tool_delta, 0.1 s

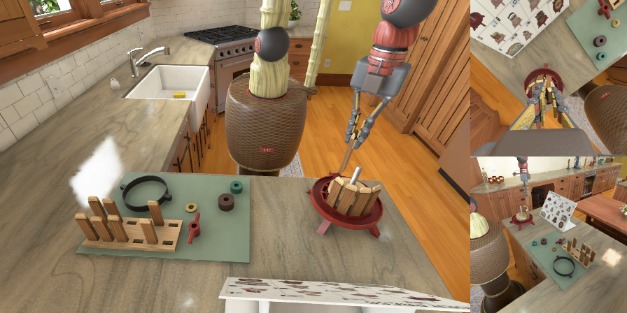R 295 317 484, -1 100 -1, -77 0 64, 10. Base. Camera 653, 1 62 79, 100 -1 0

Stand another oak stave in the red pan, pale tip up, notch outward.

R453448495500499491490 B500500500
